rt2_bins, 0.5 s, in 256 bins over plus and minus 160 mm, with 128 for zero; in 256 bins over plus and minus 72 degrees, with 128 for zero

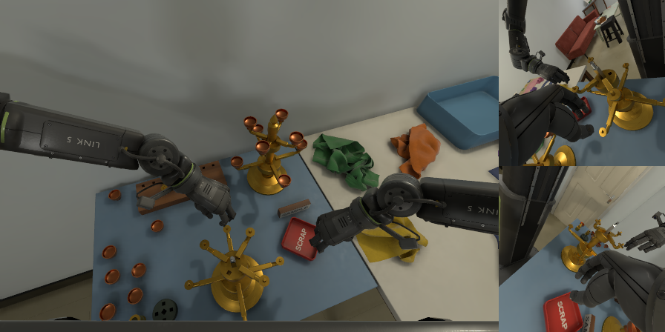R 293 -181 182, 0 0 -100, -26 97 0, 20, tips 13 23 105, 20 56 105, 5 56 106, -8 34 55, -18 33 50. L 340 75 229, -2 -2 -100, 34 94 -3, 20, tips 13 -23 105, 20 -55 105, 5 -56 106, -9 -34 55, -18 -33 50. Base. Head 0 54. Camera 126 0 731, 58 0 -81, 0 -100 0

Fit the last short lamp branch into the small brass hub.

0 128 128 128 128 128 128 189 128 128 128 128 128 128 128 128 128 128 128 128 128 128 128 190 195 92 127 122 157 190 128 128 128 128 128 128 128 128 128 128 128 128 128 128 128 128 128 128 128 128
